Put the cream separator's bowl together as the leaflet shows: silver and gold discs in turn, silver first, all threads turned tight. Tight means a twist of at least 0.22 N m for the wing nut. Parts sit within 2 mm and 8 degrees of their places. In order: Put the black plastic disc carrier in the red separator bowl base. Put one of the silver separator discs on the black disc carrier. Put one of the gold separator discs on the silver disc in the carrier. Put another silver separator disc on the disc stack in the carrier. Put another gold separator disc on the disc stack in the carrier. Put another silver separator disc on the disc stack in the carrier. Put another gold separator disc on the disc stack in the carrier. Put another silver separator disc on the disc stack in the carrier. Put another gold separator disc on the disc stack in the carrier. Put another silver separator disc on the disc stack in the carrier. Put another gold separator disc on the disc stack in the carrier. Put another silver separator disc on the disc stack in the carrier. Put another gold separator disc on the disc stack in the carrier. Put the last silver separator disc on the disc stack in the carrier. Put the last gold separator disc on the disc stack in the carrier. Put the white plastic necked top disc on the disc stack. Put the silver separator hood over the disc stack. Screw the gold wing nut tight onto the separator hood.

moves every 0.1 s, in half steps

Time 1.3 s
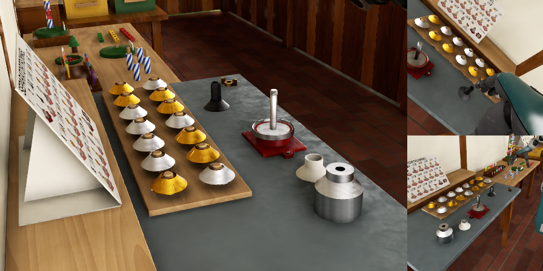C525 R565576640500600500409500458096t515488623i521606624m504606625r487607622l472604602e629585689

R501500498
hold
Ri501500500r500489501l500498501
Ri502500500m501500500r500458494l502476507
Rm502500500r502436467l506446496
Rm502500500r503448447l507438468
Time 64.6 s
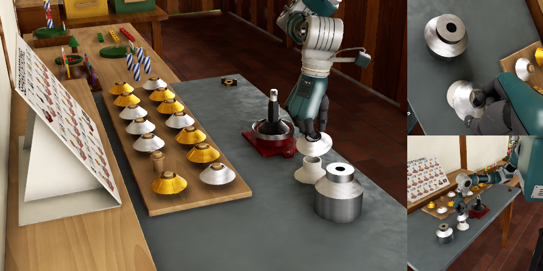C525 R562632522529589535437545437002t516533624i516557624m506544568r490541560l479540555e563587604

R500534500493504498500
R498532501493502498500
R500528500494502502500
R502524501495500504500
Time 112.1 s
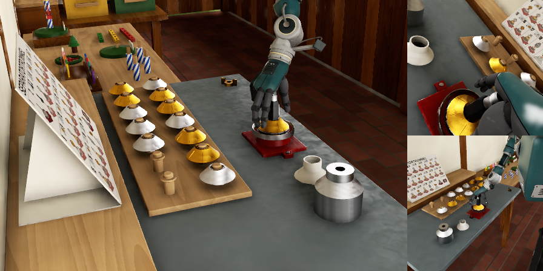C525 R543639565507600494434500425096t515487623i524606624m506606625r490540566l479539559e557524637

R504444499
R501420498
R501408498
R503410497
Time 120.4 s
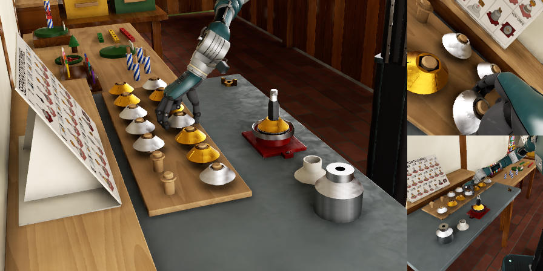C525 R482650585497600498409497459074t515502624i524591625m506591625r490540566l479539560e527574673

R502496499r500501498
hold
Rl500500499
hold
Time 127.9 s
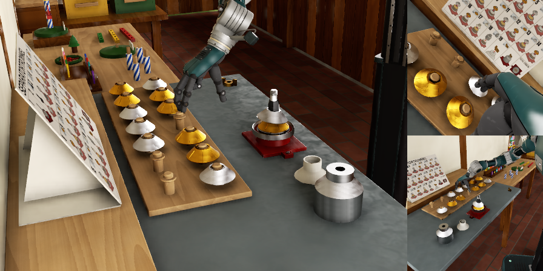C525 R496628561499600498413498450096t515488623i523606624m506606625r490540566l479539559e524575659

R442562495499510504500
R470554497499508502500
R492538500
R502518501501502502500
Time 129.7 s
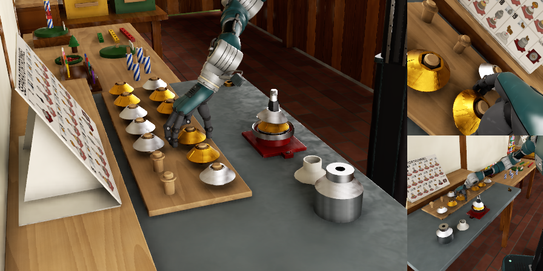C525 R490650560497600498411497454084t515497625i524595625m506596625r490540566l479539560e528583653

Rt500504500i500495500m500495500
Rt500504500i500496500m500495500
Rt500502500i500498500m500499500l500500499
Rt500502500r500501499
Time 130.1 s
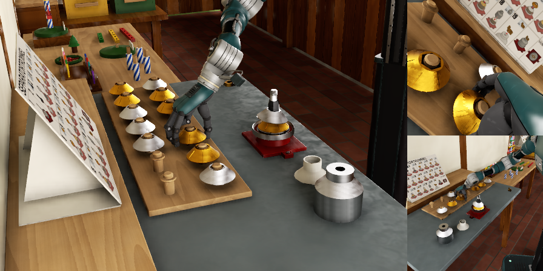C525 R490650560497600498411497454074t515502625i524590625m506591625r490540566l479539560e528583653

Rt500502500i500498500m501500500l500500498
Rr500501498
Rm500499500
Rt500502500m500499500
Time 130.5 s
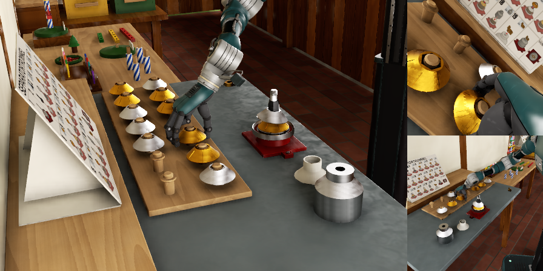C525 R490650560497600498411497454074t515502624i524590625m507591625r490541564l479539558e528583653

hold
R502494501
R502482501500498500500
R504466501500496500500
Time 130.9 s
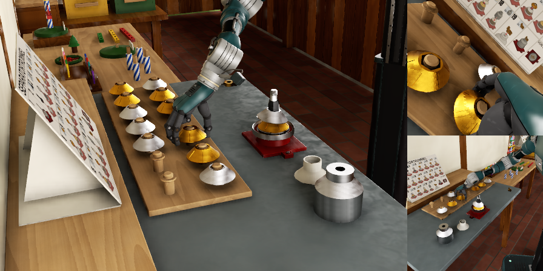C525 R490648560497600498411497454073t515502624i524590625m506591625r490541564l479539558e528582653

R506440500498494501500
R512418498498490499500e475464522
R532408501499486498500e475460527
R556414506499486498500e482468531
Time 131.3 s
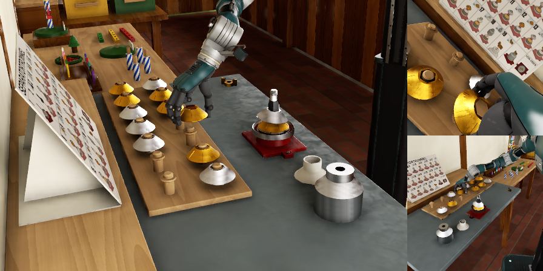C525 R491635560497600497414496449073t515502624i524590625m506591625r490541564l479539558e524576658

R580430507499486498500e492478530
R590442508499486498500
R597450508499486496500
R599454509499486496500
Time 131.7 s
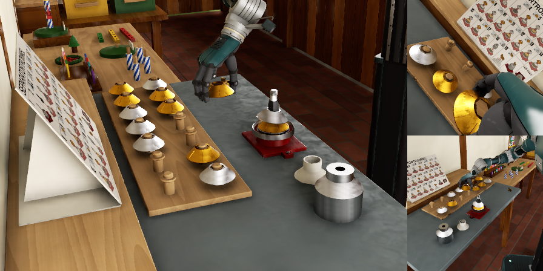C525 R511619562499600496421497439073t515502624i524590625m506591625r490541564l479539558e523572663

R604464510499486498500
R605474510499488498500
R603484508499488498500
R595494509499488498500e507514496
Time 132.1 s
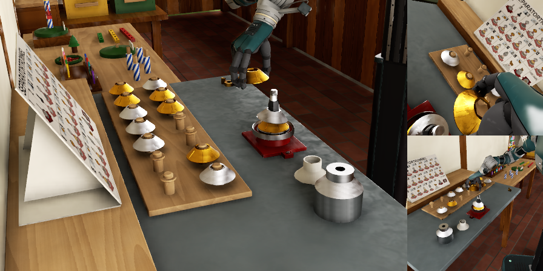C525 R532613565501600495427497432073t515502624i524590625m506591625r490541564l479539558e524575664

R571498507499492498500
R545498503499494498500
R523500501
hold
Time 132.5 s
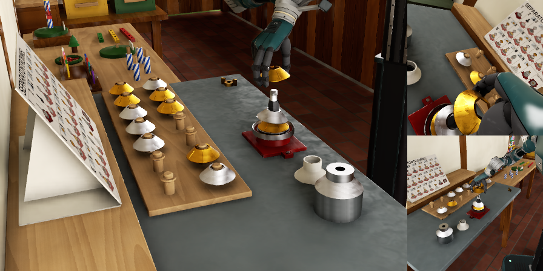C525 R543613566502600494430497428073t515502624i524590625m506591625r490541564l479539558e526577663

hold
hold
R502498499
R502500499
R504514499501500504500
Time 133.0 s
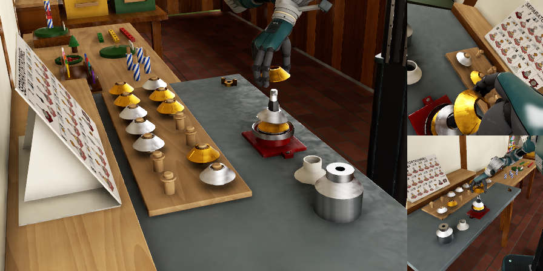C525 R543613566502600494430497428073t515502624i524590625m506591625r490541564l479539558e526577663

R504532499504498505500
R505550496506496506500
R503562497507496508500
R504562499504498507500
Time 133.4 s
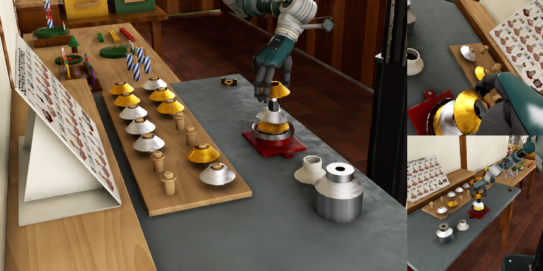C525 R543624565497600498432497427073t515502624i524590625m507591625r490541564l479539558e528581662

R504556501
R502542501
R502528501e503502503
R502520499e498498501
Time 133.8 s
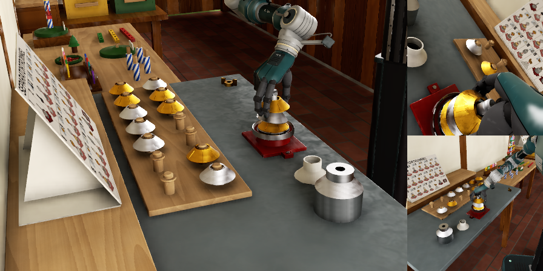C525 R543633565496600499432497427073t515502624i524590625m506591625r490541564l479539558e531583662

R502520499
R502524501
R504526501
R504516501
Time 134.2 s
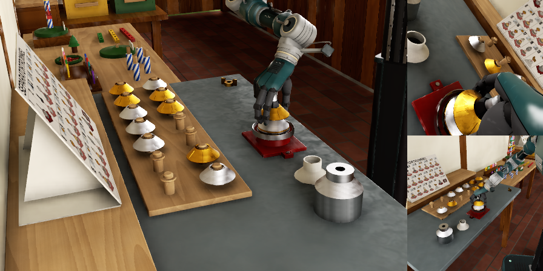C525 R543638565496600499432497427073t515502624i524590625m506591625r490541564l479539558e532584663

hold
Rt501503500i500497500m500498500l500501499
R502500499
Rt501502500i500498500m500499500
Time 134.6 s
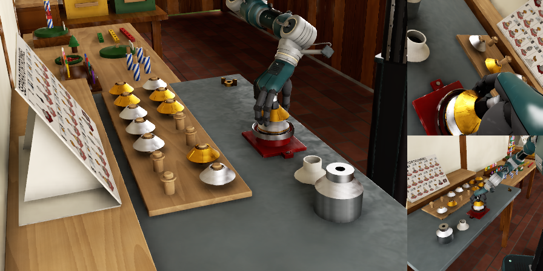C525 R543639565496600499432496427071t516503624i524589625m506590625r490541563l479540557e532584663

Rt499500500i499500500m500501500l500499500
Rt499499500i500501500l500499501
Rt499498500i500502500m500503500
Rt500497500i500503500m500503500
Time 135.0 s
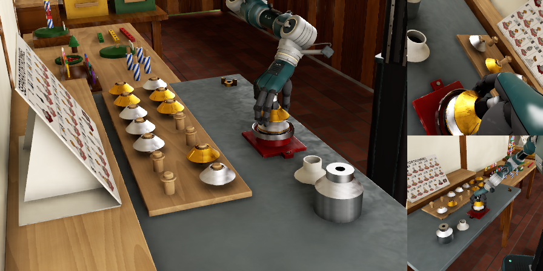C525 R543639565496600499432496427075t515501624i524591625m507592625r490541563l478539558e532585663

Rt500497500i500503500m500504500
Rt500494500i500507500m500506500r500500501
R502498501t500490500i500507501m500510500l500500501
Rt500489499i500509500m500511500r500500502
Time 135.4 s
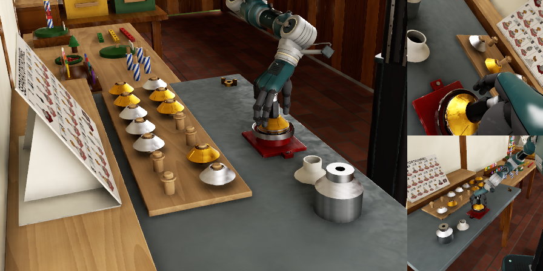C525 R543638565496600499432496427092t515493624i524599626m507600625r490541564l478539558e532584663

hold
Ri500505499r500499501l501500501
Ri500503499r500499501
hold
hold
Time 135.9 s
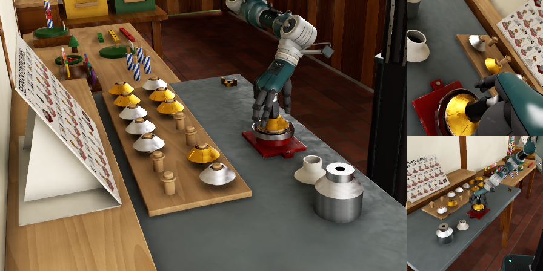C525 R543638565496600499432496427096t515488623i524604625m507606625r490540566l479539560e532584663

R502496499
R502484499
R502468499500502500500
R504440499500504500500
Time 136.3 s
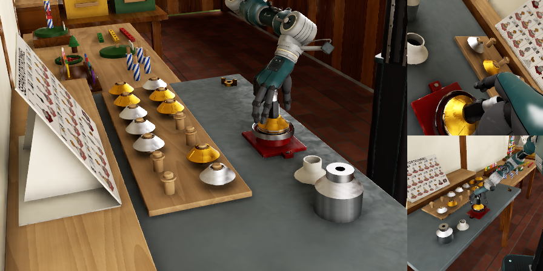C525 R543635565496600498432496427096t515488623i524603625m507606625r490540566l479539560e531584663

R503416495500506500500
R492408481500508500500e476480470
R481416466502508499500
R463444440502508499500
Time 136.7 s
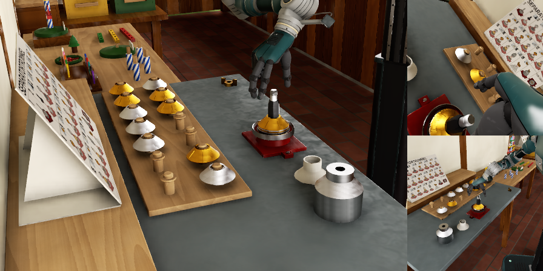C525 R541617562496600499428497431096t515488623i524603625m507606625r490540566l479539560e527581656

R451478421500506500500
R444500413498506501500
R443512415498506501500e498498434
R443524417498506501500e503498434
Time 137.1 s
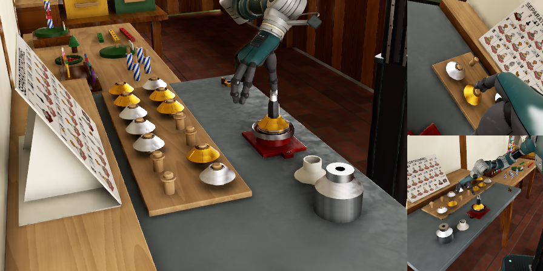C525 R529615544497600499425497434096t515488623i524603625m507606625r490540566l479539560e526581641

R443532417498506501500e509500434
R446536418498508501500e514500431
R446538418498508501500e515496426
R446538418498506501500
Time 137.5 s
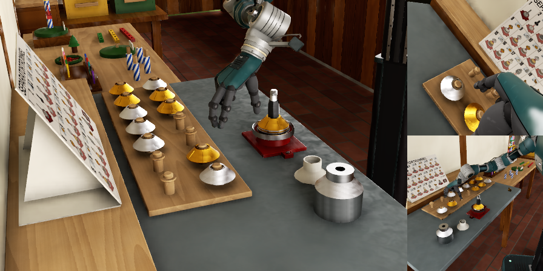C525 R518622528498600499422498438096t515488623i524603625m507606625r490540566l479539560e529580625

R446540420498506501500
R454548431499506502500
R462554445499506502500
R478550469
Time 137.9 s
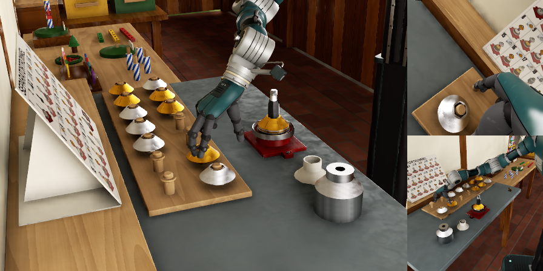C525 R507633510498600500419498442096t515488623i524603625m507606625r490540566l479539560e535578609

R493538490499504502500
R501520502499502502500
hold
hold
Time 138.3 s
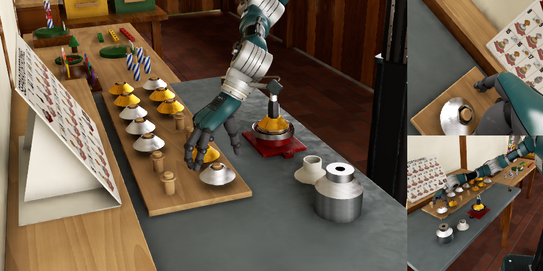C525 R505638508498600499418497443096t515488623i524603625m507606625r490540566l479539560e537579606

hold
R504528501500498500500t500507501i500498500m500497500
R506554500498496501500t500508501i500496500m500495500
R506556500498496501500t500507501i500497500
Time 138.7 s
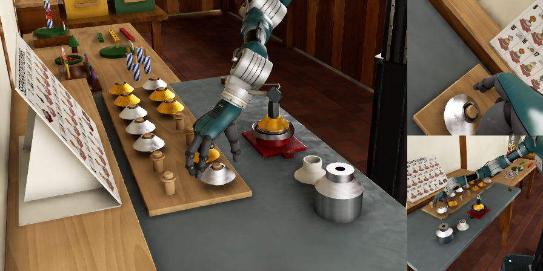C525 R506644508498600499419497442093t515493624i523598627m507603625r490540566l479539560e539580606

R504538499498496501500i500501499m500495500
R504520501i500503498
Ri500504498
Rt500502501i501508498
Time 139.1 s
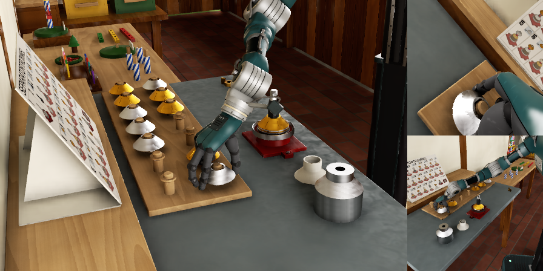C525 R506650508498600498420497440086t515496624i523595627m506599625r490540566l479539560e541582605

R502498501r500500499l500500499
Rt500499500i501503498r499500500l500501500
Rl500500501
Rt500503500i500492500m500495500r500500501l500500501
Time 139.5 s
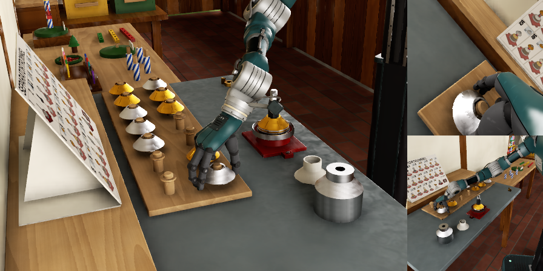C525 R506650508498600498420497440088t515496625i524599626m506599625r490540566l479539559e541582605

Rt500504500i500490500
Ri500495500m500495500
Rt500503500i500496500m500495500
Rt500503500i500498500m500495500
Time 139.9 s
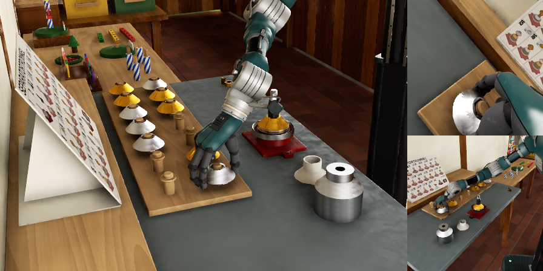C525 R506650508498600498420497440077t515500625i524591626m506593625r490540566l479539560e541582605

Rt500503500
Rt500500499
Rt500501500i499500500r500500499l500500499
Rr500501498l500500498
